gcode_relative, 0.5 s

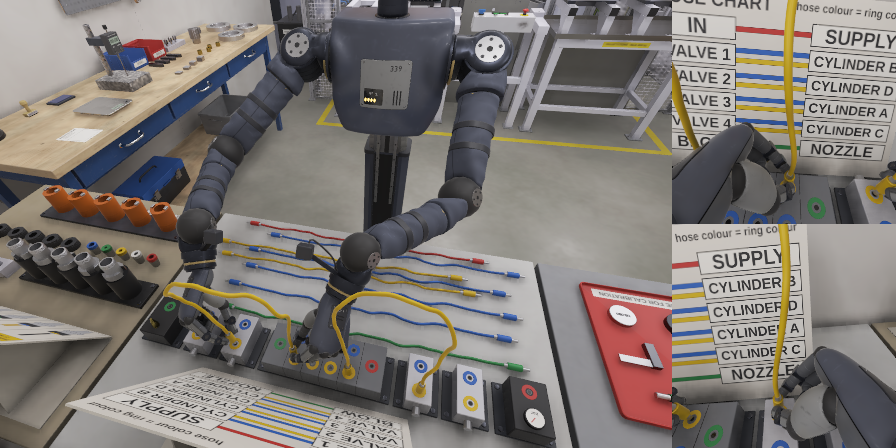R 706 -211 89, 17 61 -78, 94 -34 -6, 2, tips 13 35 124, 16 58 125, 7 45 62, -10 43 56, -22 42 51. L 705 -69 91, 16 -61 -78, -95 -32 6, 1, tips 11 -35 124, 16 -58 125, 7 -45 63, -10 -43 56, -22 -42 51. Base. Camera 940 94 674, -69 -20 -70, -24 97 -4

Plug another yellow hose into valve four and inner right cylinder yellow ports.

T1 G91 G1 X-0.4 Y-0.1 Z-7.7 A0.0 B0.0 C0.0 S0.0
T2 G91 G1 X-0.7 Y0.4 Z-8.1 A0.0 B0.0 C0.0 S0.0
T2 M100 (thumb) -1.1 0.6 -0.3
